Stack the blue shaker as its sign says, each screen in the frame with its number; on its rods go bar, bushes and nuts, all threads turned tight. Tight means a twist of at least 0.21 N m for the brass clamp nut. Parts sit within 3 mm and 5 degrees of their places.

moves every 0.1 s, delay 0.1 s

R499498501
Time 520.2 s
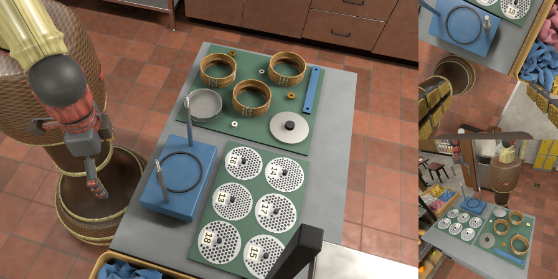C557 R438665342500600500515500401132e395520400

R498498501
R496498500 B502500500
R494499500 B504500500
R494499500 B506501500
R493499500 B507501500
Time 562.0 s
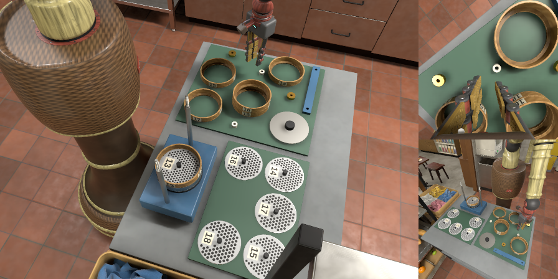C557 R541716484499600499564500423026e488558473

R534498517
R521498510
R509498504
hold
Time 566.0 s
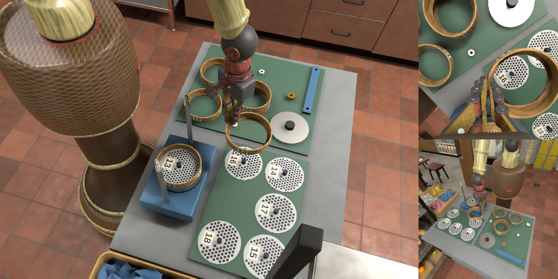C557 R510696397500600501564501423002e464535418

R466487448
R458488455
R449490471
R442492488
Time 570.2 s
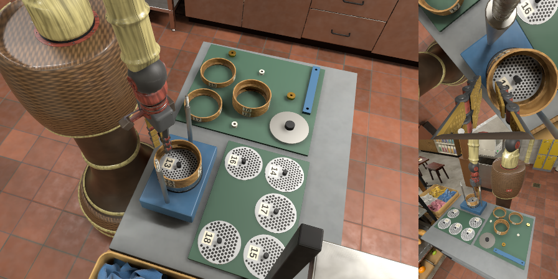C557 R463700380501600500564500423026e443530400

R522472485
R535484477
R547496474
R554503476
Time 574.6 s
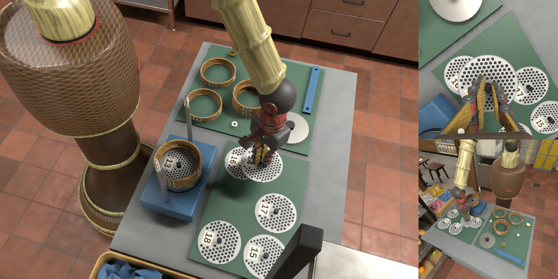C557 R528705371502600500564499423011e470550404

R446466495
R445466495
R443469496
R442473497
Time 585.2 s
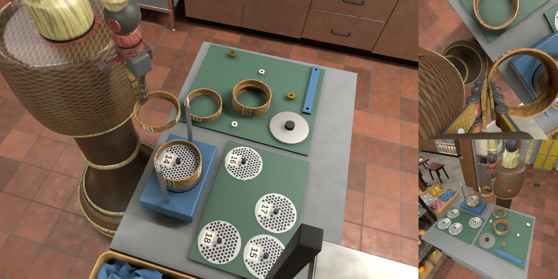C557 R446689412500600500564500423002e438516418

R494494489
R494494490
R494494491
R497492483e485497498
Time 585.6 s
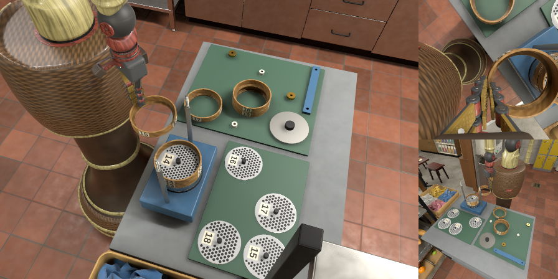C557 R444688408500600500564500423002e435515415

R502489463
R512487449
R528490447
R538498456
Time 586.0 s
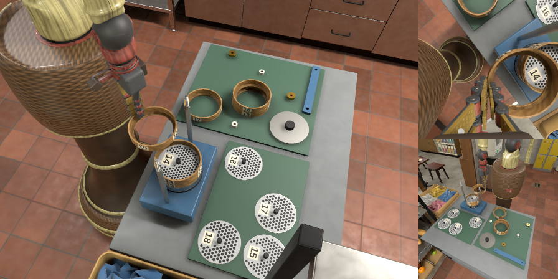C557 R447684393501600501564500423002e429514413

R540505468
R530509480
R515512490
R503511497
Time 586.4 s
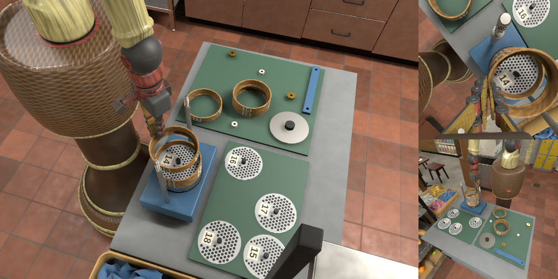C557 R462687380499600501564501423002e436519407

R498507500
hold
hold
hold
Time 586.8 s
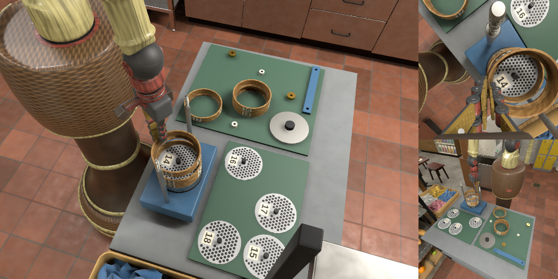C557 R462690380500600500564500423002e438522404

R499499501
hold
R498499502
R498498503
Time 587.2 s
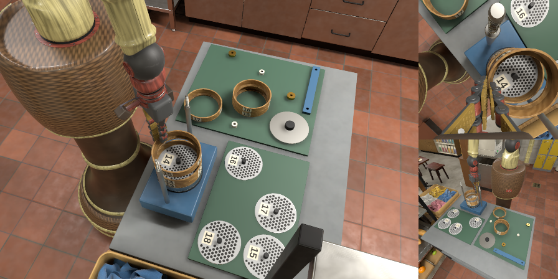C557 R463691380500600500564500423002e438522404

hold
hold
hold
R499503501
R499508501
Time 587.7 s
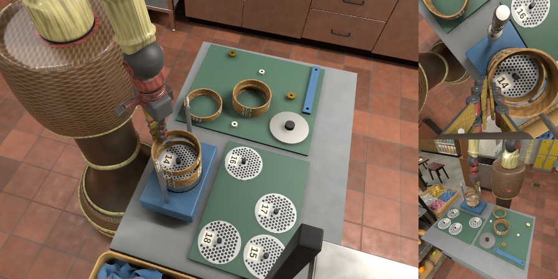C557 R462690380500600500564500423002e438522404

R499511501
R499511501
R499509501
R498506502500500500520
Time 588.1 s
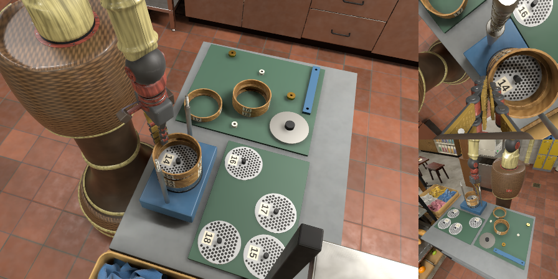C557 R463696380500600500564500423002e442526401

R498502501
hold
hold
hold
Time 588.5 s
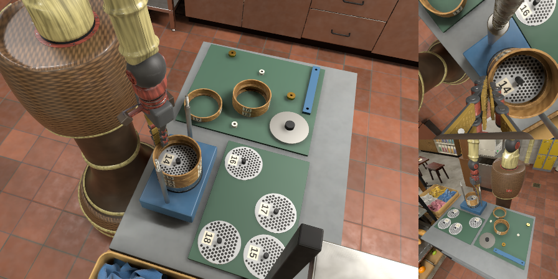C557 R462697380500600500564500423002e442527400

hold
hold
hold
hold
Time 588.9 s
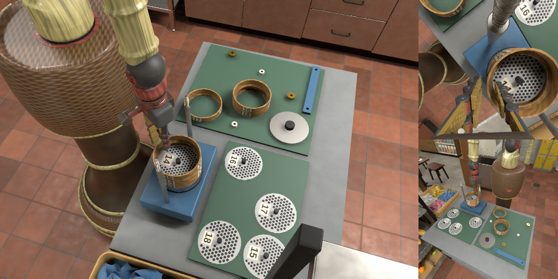C557 R462697380500600500564500423026e442527400

hold
R499491501
R500482500
R506470498
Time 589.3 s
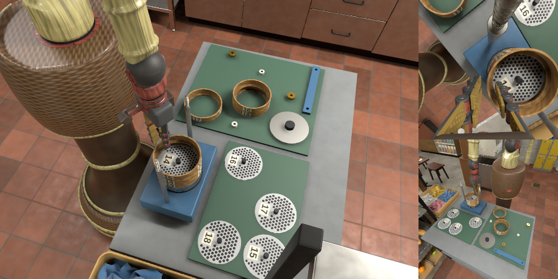C557 R463695380500600500564500423026e442526401

R514466495500500500510
R531473487
R546486480
R557496475
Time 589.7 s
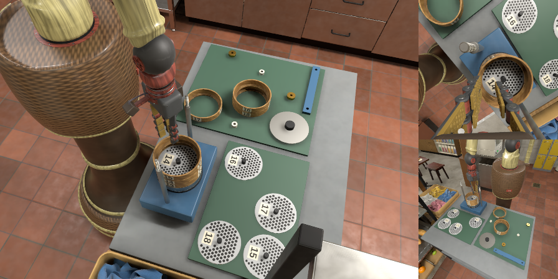C557 R474684375500600500564500423026e440521407

R561499472
R558502470
R554505468
R549511463
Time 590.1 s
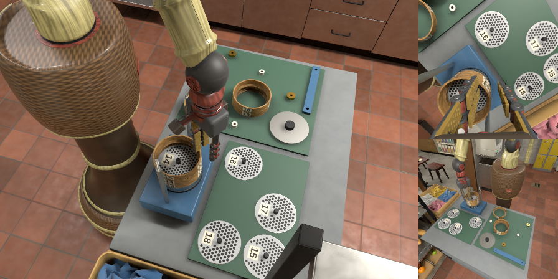C557 R499685362499600501564501423036e452531402

R545516458
R538522453
R533526451
R529528449
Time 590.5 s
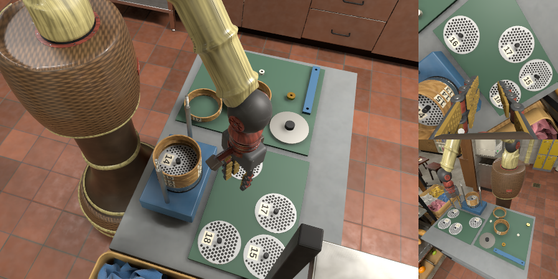C557 R515693346499600501564501423036e460544394

R527530448
R526530448
R525530450
R522531455
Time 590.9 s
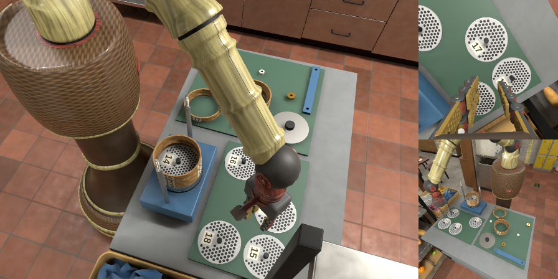C557 R529707322499600501564502423036e469574379

R518532463
R510527478
R503519491
R499509498
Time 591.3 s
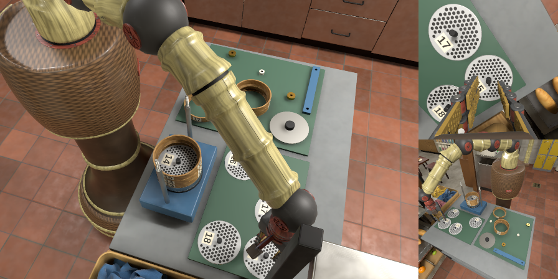C557 R535718311499600501564502423036e471592374

hold
hold
hold
R498503501
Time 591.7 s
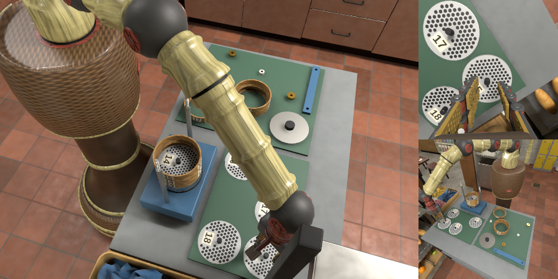C557 R535720311500600500564500423036e471594374

R497508502
R496514502
R497516502499500500464
R497514502
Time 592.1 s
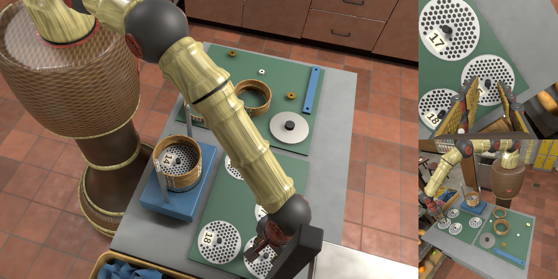C557 R534726311500600500564500423036e471598374

R498510502
R498504501500500499500
hold
hold
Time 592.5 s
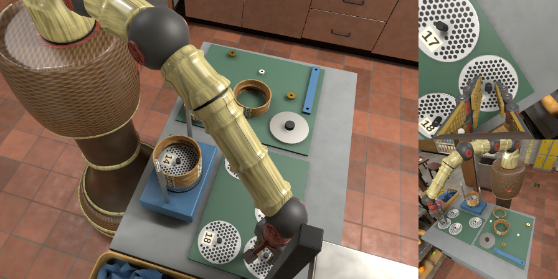C557 R534729311500600500564500423021e471601373

R499497501
hold
hold
hold
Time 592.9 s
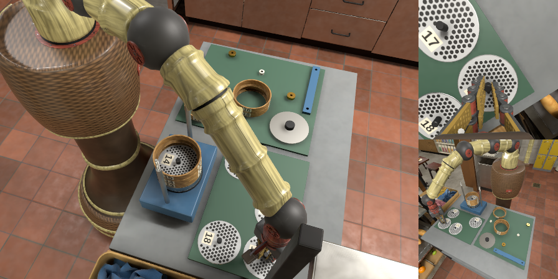C557 R534729311500600500564500423011e471601373

hold
R498496501
hold
R499496501
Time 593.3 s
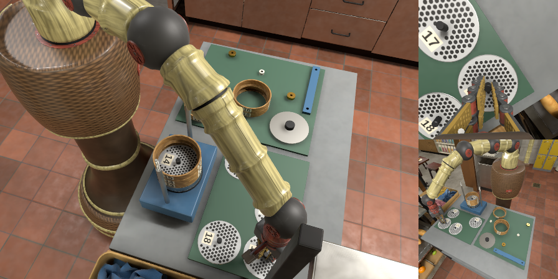C557 R534729311500600500564500423011e471600373

hold
hold
R498490502
R497482503
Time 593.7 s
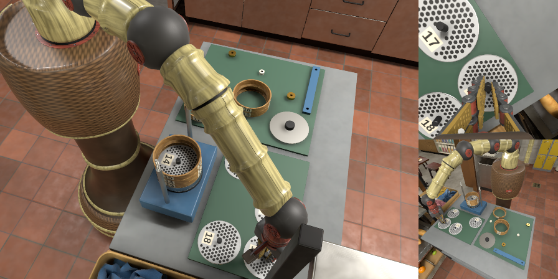C557 R534729311500600500564500423011e471600373

R493471508
R485467517
R476463528
R468462537
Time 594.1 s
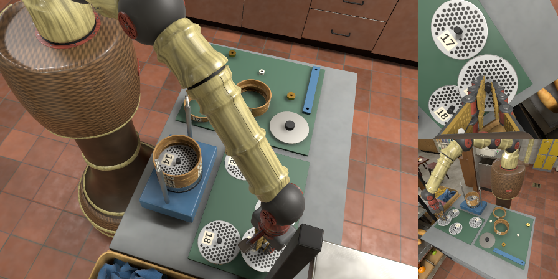C557 R530718316501600499564499423011e470587375

R465461542
R464461543
R464462543
R464462543
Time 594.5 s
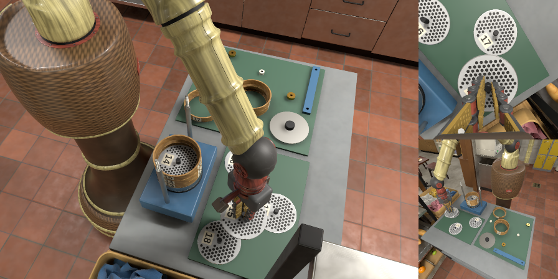C557 R516702333501600499564498423011e463560383

R464462543
R463462542
R460465542
R457468541
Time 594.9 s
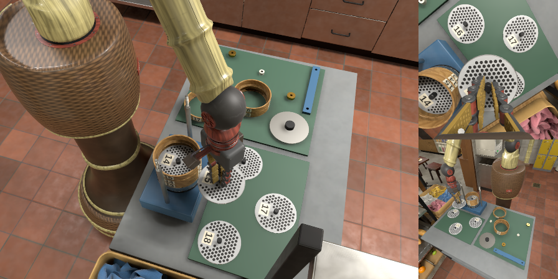C557 R501687350501600499564498423011e453538394

R452476539
R449485534
R453497527
R462506520
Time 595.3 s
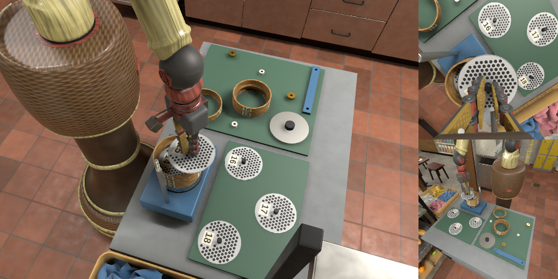C557 R479679366501600499564498423011e438522406

R476512511
R490513505
R497509502
R498504502
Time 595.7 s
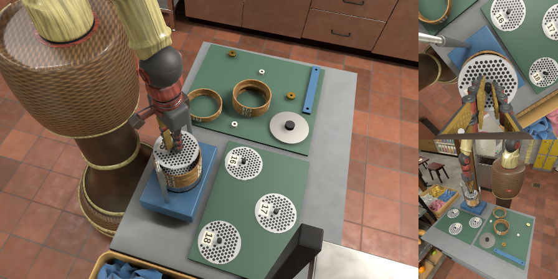C557 R473684369500600500564500423011e438523405

hold
hold
hold
hold
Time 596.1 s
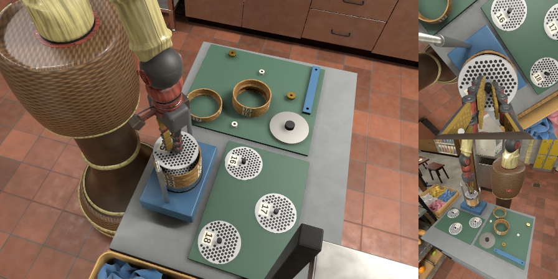C557 R473685369500600500564500423011e438523404

hold
hold
R500499501
hold
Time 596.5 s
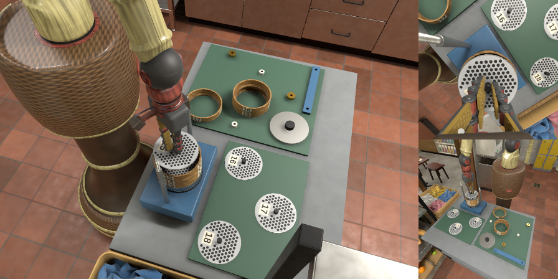C557 R473685369500600500564500423011e438524404

R499499500
hold
hold
hold
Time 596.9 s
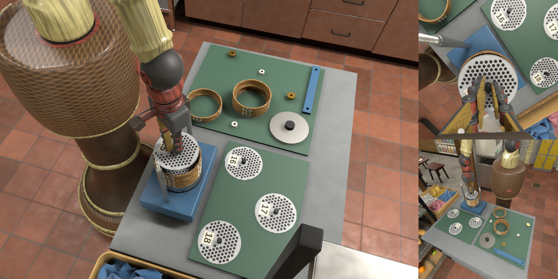C557 R473686368500600500564500423011e439524404

R499503502
R499509502
R499514501
R499515500
R499515500
